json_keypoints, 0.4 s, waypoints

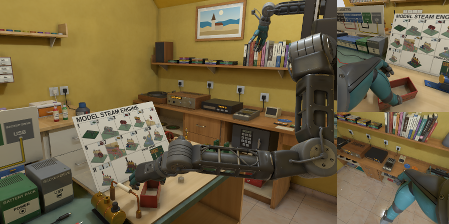R 492 -416 559, 36 33 -87, 4 -94 -34, 96, tips 15 -12 123, 21 106 124, 4 106 125, -13 107 122. L 402 591 79, 33 -46 -82, -81 -59 0, 66, tips 15 -6 124, 21 -87 126, 4 -88 125, -13 -88 121. Base. Camera -122 1103 503, 64 -73 -24, -75 -66 1
{"right": {"points": [449.3, -456.5, 663.8, 490.1, -362.0, 579.0, 494.6, -470.9, 539.3], "thumb": [15.0, -11.9, 123.1], "index": [21.1, 105.6, 124.2], "middle": [3.9, 106.2, 125.3], "ring": [-12.5, 106.7, 121.6]}, "left": {"points": [362.2, 646.6, 177.9, 367.3, 566.1, 79.2, 437.3, 616.6, 79.3], "thumb": [14.8, -6.4, 124.5], "index": [20.7, -87.5, 125.6], "middle": [3.8, -87.9, 125.0], "ring": [-12.7, -88.4, 121.4]}, "base": [0.0, 0.0, 0.000]}

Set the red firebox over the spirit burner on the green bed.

{"right": {"points": [449.3, -456.7, 664.0, 490.1, -362.3, 579.2, 494.6, -471.1, 539.5]}, "left": {"points": [366.4, 638.7, 144.2, 372.7, 557.7, 45.9, 442.6, 609.0, 46.3], "thumb": [14.9, -6.1, 124.5], "index": [21.1, -87.5, 125.6], "middle": [3.7, -87.8, 125.0], "ring": [-12.7, -88.2, 121.4]}, "base": [-0.1, 0.0, 0.000]}
